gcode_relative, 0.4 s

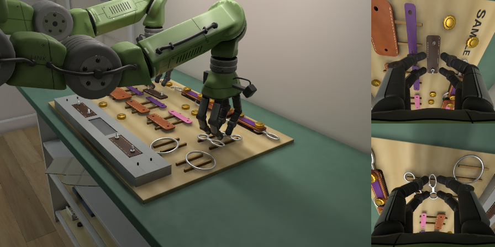R 515 -223 60, 0 1 -100, -99 -14 0, 14, tips 18 -15 146, 18 15 147, -18 15 147, -18 -15 146. L 579 172 54, 0 0 -100, 100 7 0, 27, tips 18 22 146, 18 -22 146, -18 -22 147, -18 22 147. Base. Camera -7 -791 442, 54 72 -43, 81 -59 2

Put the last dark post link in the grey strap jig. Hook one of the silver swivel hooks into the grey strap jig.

T1 G91 G1 X0.4 Y0.4 Z-20.8 A-0.2 B0.0 C0.9 S14.8
T2 G91 G1 X0.0 Y0.9 Z-21.0 A0.0 B0.1 C0.6 S27.7
